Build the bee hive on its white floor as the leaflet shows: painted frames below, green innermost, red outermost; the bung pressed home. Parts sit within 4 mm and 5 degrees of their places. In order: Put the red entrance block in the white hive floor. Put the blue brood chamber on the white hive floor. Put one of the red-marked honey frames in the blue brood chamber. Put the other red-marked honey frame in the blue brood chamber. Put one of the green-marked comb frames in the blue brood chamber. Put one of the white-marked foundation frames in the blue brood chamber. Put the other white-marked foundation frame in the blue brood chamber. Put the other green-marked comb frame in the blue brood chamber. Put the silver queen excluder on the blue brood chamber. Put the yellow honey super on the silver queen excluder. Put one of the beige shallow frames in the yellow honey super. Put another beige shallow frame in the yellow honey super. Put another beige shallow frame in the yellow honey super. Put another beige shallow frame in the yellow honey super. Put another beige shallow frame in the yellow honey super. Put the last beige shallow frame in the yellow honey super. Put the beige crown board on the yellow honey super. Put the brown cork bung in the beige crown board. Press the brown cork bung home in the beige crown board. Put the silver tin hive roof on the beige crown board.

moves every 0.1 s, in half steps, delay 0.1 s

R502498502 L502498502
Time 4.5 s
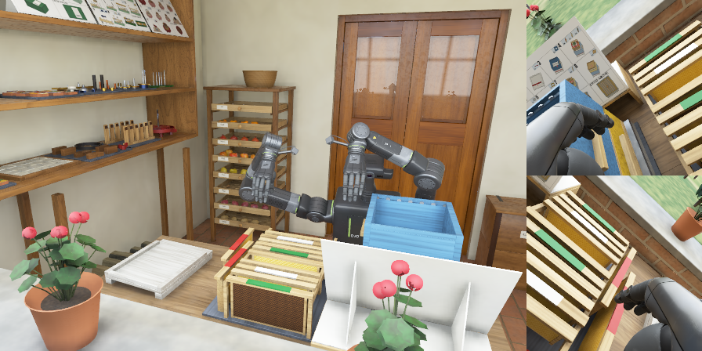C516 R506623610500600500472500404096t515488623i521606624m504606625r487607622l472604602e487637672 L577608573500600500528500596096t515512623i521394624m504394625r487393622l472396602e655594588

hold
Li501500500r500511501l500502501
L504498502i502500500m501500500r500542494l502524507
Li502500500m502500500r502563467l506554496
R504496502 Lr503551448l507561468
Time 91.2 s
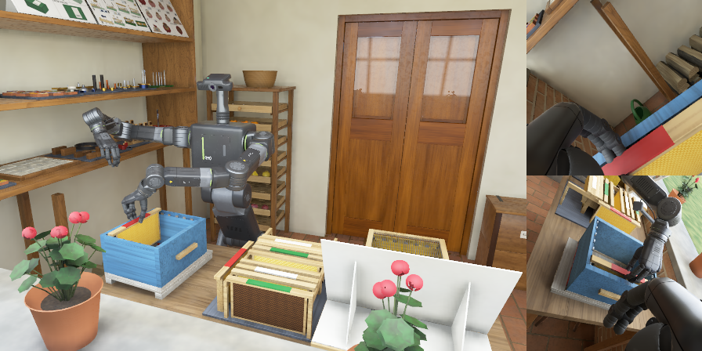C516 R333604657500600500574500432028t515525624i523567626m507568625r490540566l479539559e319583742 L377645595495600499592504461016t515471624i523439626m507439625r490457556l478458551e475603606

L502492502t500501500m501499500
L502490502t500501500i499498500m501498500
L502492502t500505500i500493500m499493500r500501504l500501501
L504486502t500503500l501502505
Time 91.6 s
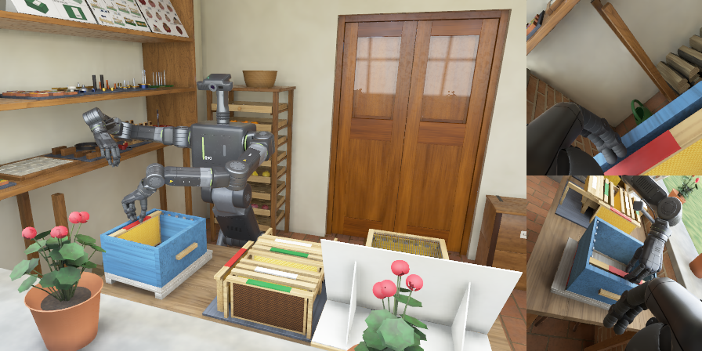C516 R333604657500600500574500432028t515525624i523567626m507568625r490540566l479539559e319583742 L377644595495600499592505461020t515472624i523438626m508437625r490457556l478458551e474602606

L504478502i501496500r500503504l500501504
L504464502r500501505l500501503
L502458502r500501505l500500502
L502466502t500499500r500499503
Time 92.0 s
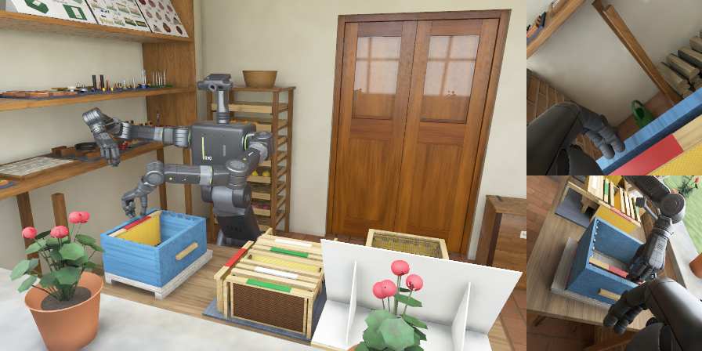C516 R333604657500600500574500432028t515525624i523567626m507568625r490540566l479539559e319583742 L377639595495600499592504461027t515475624i523433626m507432625r490460562l478460555e474600605

L502482502r500500502l501500502
hold
Lr500500501l500500502
Lr500500501l500500502
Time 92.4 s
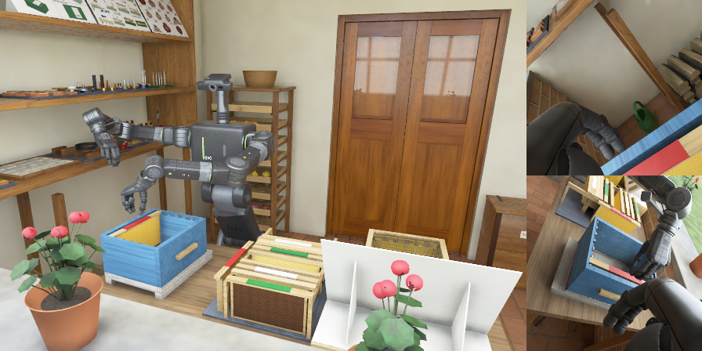C516 R333604657500600500574500432028t515525624i523567626m507568625r490540566l479539559e319583742 L377636595495600499592504461027t515474624i523433626m507432625r490460565l479460558e474599605

L512498499e506492495
L523500491
L548500479
L577500465
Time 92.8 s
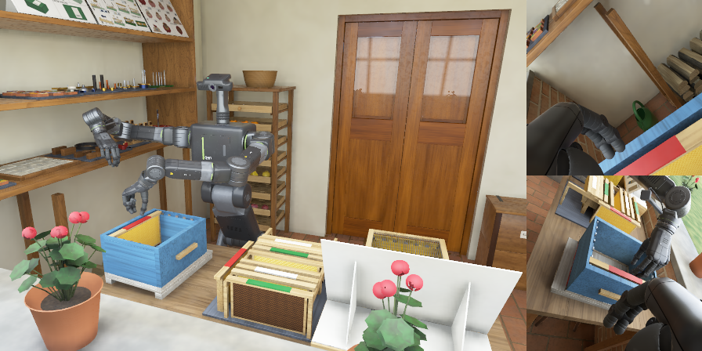C516 R333604657500600500574500432028t515525624i523567626m507568625r490540566l479539559e319583742 L381636593495600499592504461027t515474624i523432626m507432625r490460566l478460559e478598604

L600500457
L609500452502500500500
L613502451e589504488
L613500449502498500500
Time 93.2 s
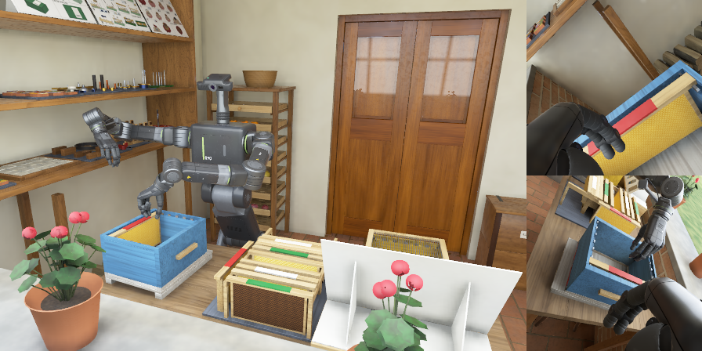C516 R334604657500600500574500433028t515525624i523567626m507568625r490540566l479539559e319583742 L400637584495600500592505461027t515474624i523432626m507432625r490460566l478460559e495600601

L613502449
L611502449
L611502451
L613500449e569498506
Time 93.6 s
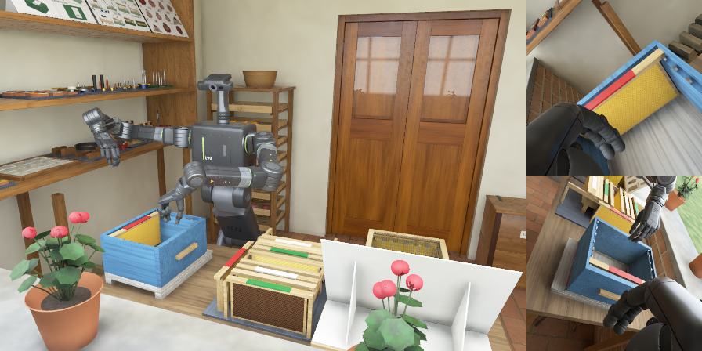C516 R333604657500600500574500432028t515525624i523567626m507568625r490540566l479539559e319583742 L422637575495600500592505462027t515474624i523432626m507432625r490460566l478460559e511602601

L613502449502498500500e565496509
L613502449e559494510
L615504449e556498512
L611508451e547496511
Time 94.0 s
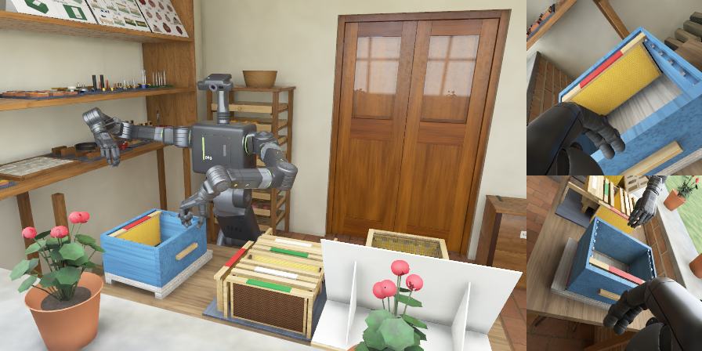C516 R333604657500600500574500432028t515525624i523567626m507568625r490540566l479539559e319583742 L443638565494600501593506463027t515474624i523432626m507432625r490460566l478460559e523601604

L609518452502500498500
L607528452
L605538452
L602544455500498500500
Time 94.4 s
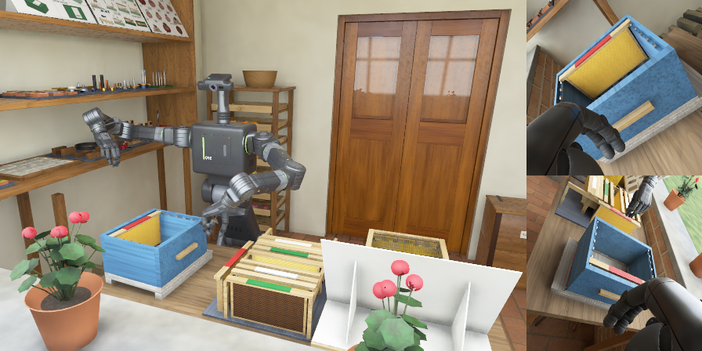C516 R333604657500600500574500432028t515525624i523567626m507568625r490540566l479539559e319583742 L464643556495600502593505463027t515474624i523432626m507432625r490460566l478460559e530602606

L586546462
L567550472
L540544483
L519536494
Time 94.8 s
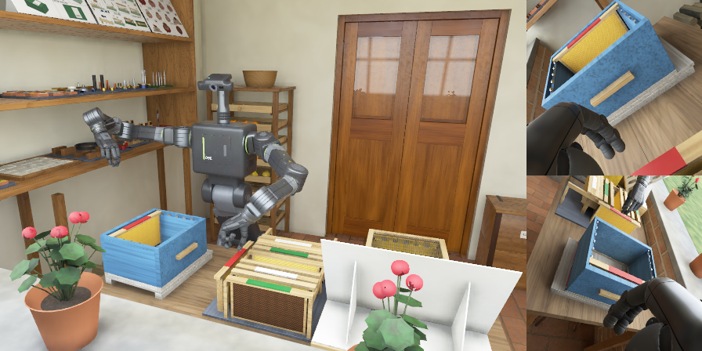C516 R334604657500600500574500432028t515525624i523567626m507568625r490540566l479539559e319583742 L478653550495600502593506464027t515474624i523432626m507432625r490460566l478460559e530604607

L504522500
hold
hold
hold
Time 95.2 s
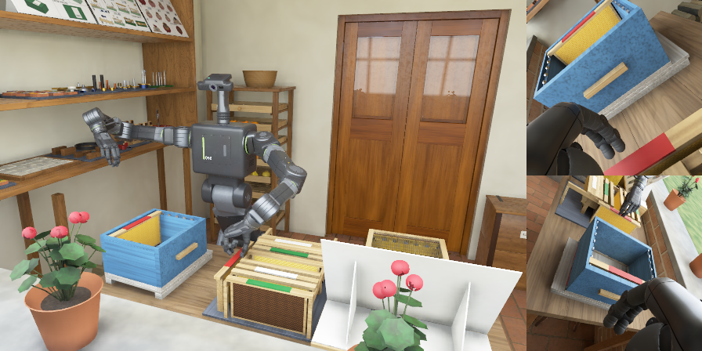C516 R334604657500600500574500432028t515525624i523567626m507568625r490540566l479539559e319583742 L478656549495600502593505464027t515474624i523432626m507432625r490460566l478460559e530606607

L504498502
L504498504502500500500
L504502504
L500506504500502498500
L496508504497502494500
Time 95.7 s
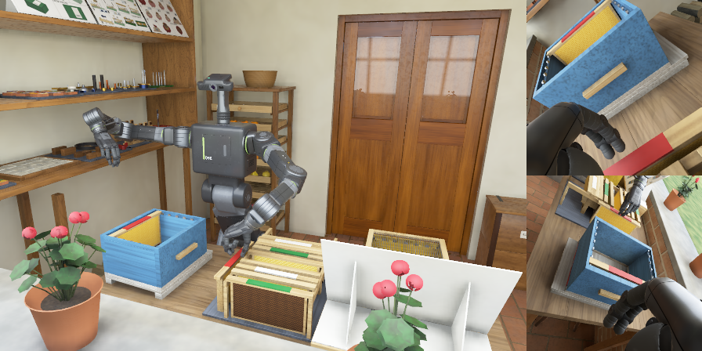C516 R334604657500600500574500432028t515525624i523567626m507568625r490540566l479539559e319583742 L478656550495600503593505464027t515474624i523432626m507432625r490460566l478460559e530606607

L491506505497500492500e500492498
L491504505497500492500
L494504505497500494500
L498506504498500496500
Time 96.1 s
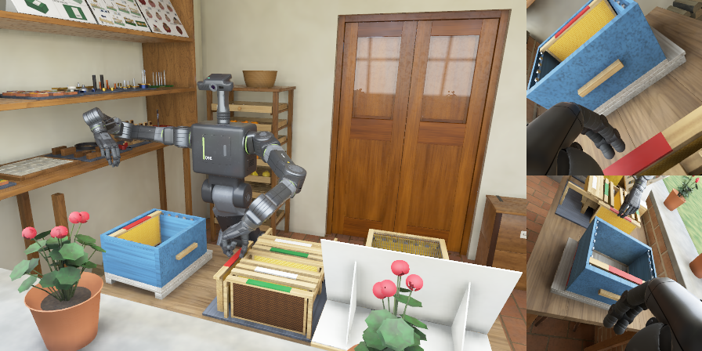C516 R334604657500600500574500433028t515525624i523567626m507568625r490540566l479539559e319583742 L477658550500600501593500463027t515474624i523432626m507432625r490460566l478460559e529605606

L500506502
hold
hold
L500498502
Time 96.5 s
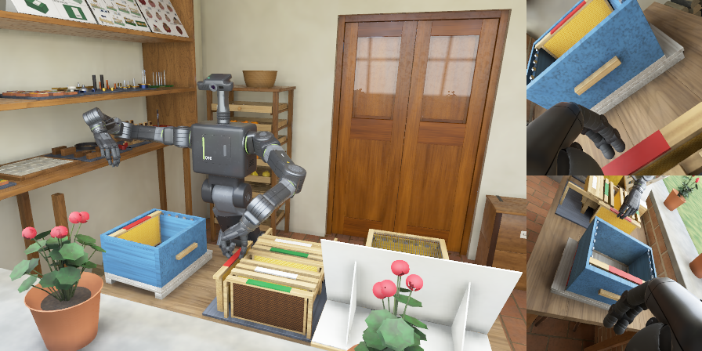C516 R334604657500600500574500432028t515525624i523567626m507568625r490540566l479539559e319583742 L477659550501600500593499463027t515474624i523432626m507432625r490460566l478460559e529605607

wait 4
L500500502
hold
hold
hold
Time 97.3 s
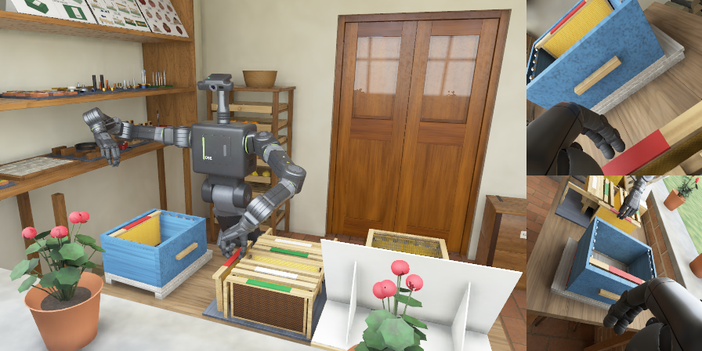C516 R334604657500600500574500432028t515525624i523567626m507568625r490540566l479539559e319583742 L476659550501600500593499463027t515474624i523432626m507432625r490460566l478460559e529605607

Lt500497500i500503500m499503500
Lt500495500i500506500m499505500
Lt500495500m500505500
Lt500495500i500506500m500505500
Lt500500499i500501500m500505500
